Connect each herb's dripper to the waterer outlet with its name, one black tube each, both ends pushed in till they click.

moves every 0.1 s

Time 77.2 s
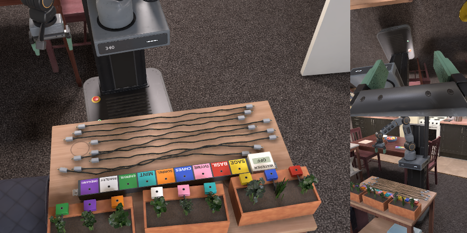C552 R405717487500600500403500477094e437634558

hold
B500500503
B500500512
B500500526
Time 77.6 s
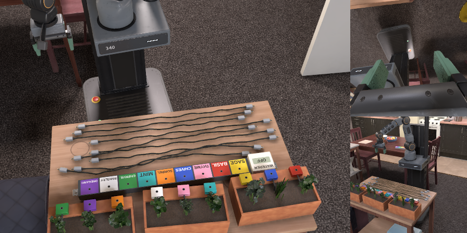C552 R406717486500600500403500475094e437634558

R501500500 B500500540
B500500551
B500500560
B500500568
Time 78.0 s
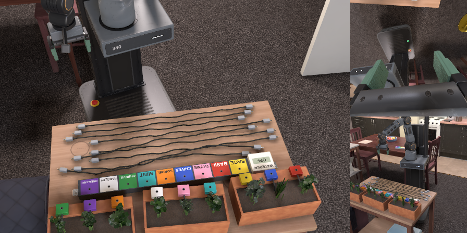C552 R422717483500600500408500461094e441634558

R501500500 B500500575
B500500579
B500500581
B500500581
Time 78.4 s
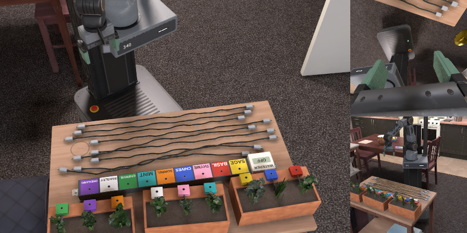C552 R446717481500600500419500441094e447634559

B500500579
B500500574
B500500567
B500500559
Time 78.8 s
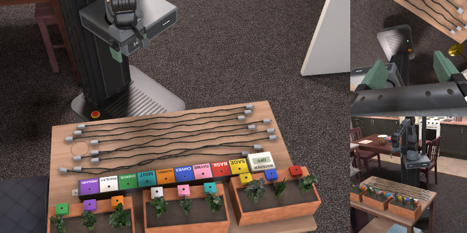C552 R466717484500600500432500427094e453634562

B500500548
B500500536
R499500499 B500500524
B500500512
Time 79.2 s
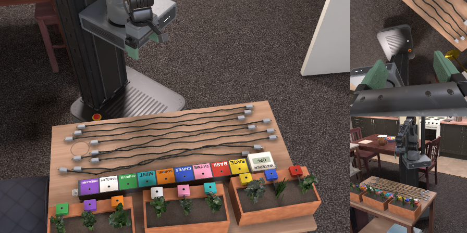C552 R478717488500600500441500419094e456634563

R499500499 B506500503
B518500499
B533500498
B546500498
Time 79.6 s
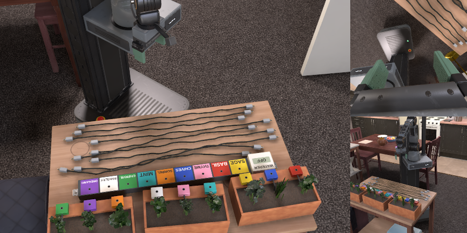C552 R485717483500600500441500419094e461634559

B555500498
B561500499
B563500499
B560500499
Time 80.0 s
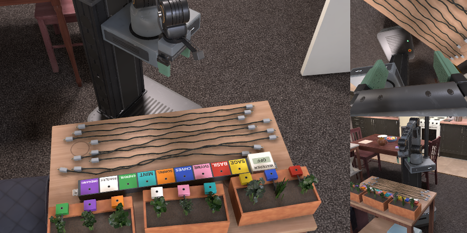C552 R505717467500600500441500419094e481634545

B552500499
B541500499
B528500500
B513500500
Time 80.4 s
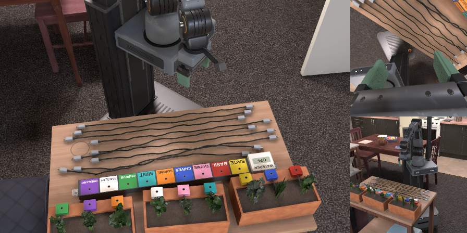C552 R517717458500600501441500420094e495634534

B504500495
B501500486
B502500473
R500500499 B503500461
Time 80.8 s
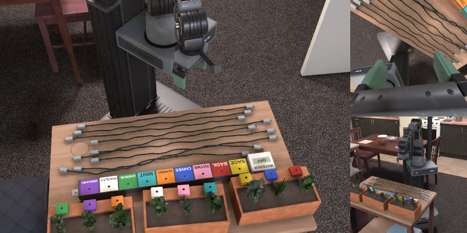C552 R513717456500600500437500423094e495634533

B504500451
R499500500 B506500442
B507500434
B507499427
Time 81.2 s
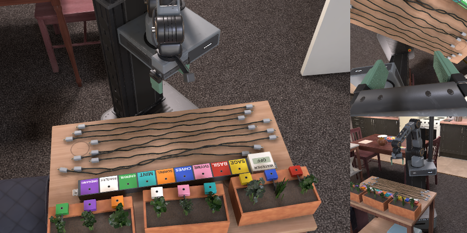C552 R499717451500600500426500433094e493634529

B507499423
B508499419
B508499417
B508499417
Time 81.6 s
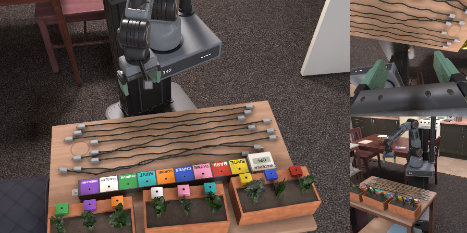C552 R474717447500600500411500454094e489634525

R499500500 B508499419
B508499422
B507499428
B506499436
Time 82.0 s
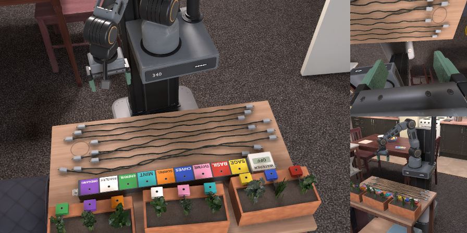C552 R452717449500600500403500475094e483634521

B505499443
R501500500 B504499453
B504499463
B503500474
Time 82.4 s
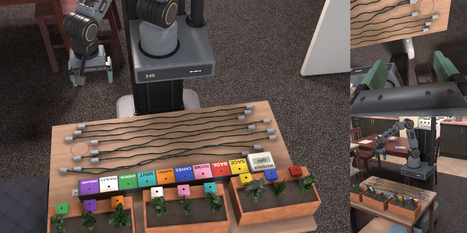C552 R440717452500600500401500487094e480634520

B501500485
R501500500
R501499500
hold
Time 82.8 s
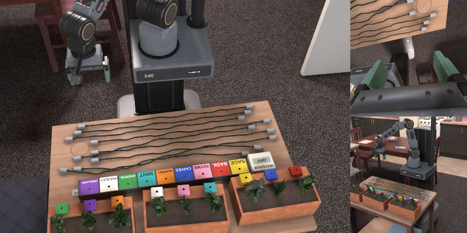C552 R438717453500600500401500489094e479634520

hold
hold
R500501500
R500505500e500505500
R500511500e500512500
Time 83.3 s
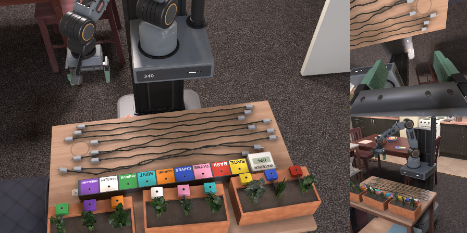C552 R438718453500600500401500489094e479635520

R500518500e500519500
R500523500e500522500
R500528500e499523498
R500527500e499522498
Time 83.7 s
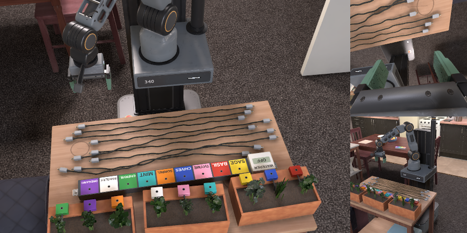C552 R438727453500600500401500489094e479643519

R500523500e500521499
R500519500e500521501
R500520500e500522501
R500523500e500522500
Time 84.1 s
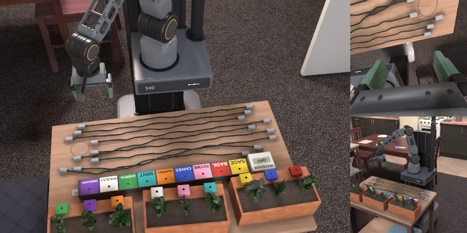C552 R438737453500600500401500489094e479652519

R500521500e500521500
R500520500e500521500
R500520500e500521501
R500522500e500522500
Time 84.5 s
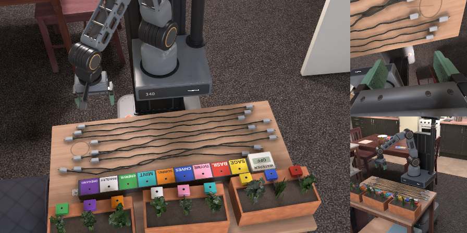C552 R438746453500600500401500489094e479661519

R500521500e500522500
R500522500e500522500
R500521500e500522500
R500519500e501521501
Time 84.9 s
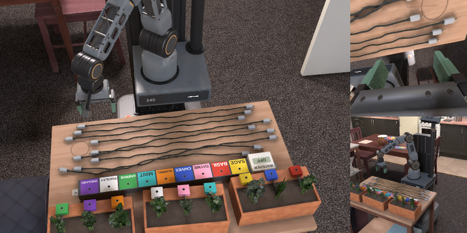C552 R438755453500600500401500489094e479670519

R500513500e501520502
R500507500e501512502
hold
hold
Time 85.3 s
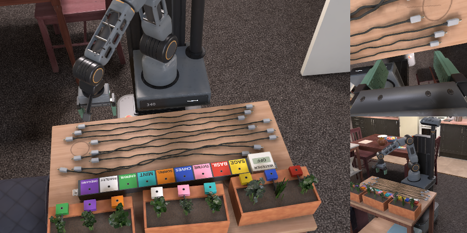C552 R438758453500600500401500489094e479675520

hold
hold
R508500498500500500460
R518499495501501499460
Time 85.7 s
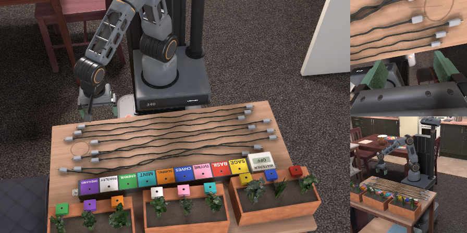C552 R439758453500600500401500489094e480675520

R527498493502504498460
R532498491503507497500
R537498490506511495460
R540498488508514493460
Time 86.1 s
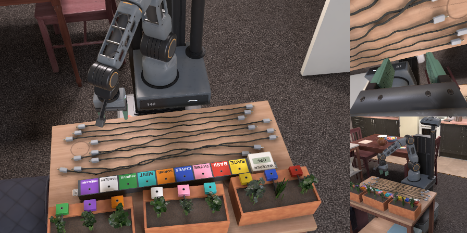C552 R454757449506600507400506502061e481675519

R541498488509516492460
R540499489508517492467
R540499489508517492500
R540499489509517492500
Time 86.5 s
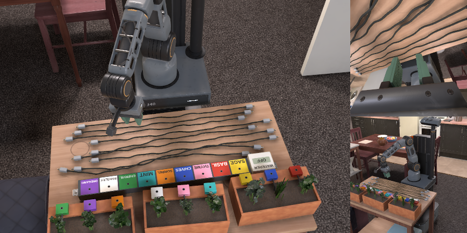C552 R471756444519597515405514526026e482676513

R540499489509517492500
R540499489509517492500
R540499489508517492500
R540500489509517492500
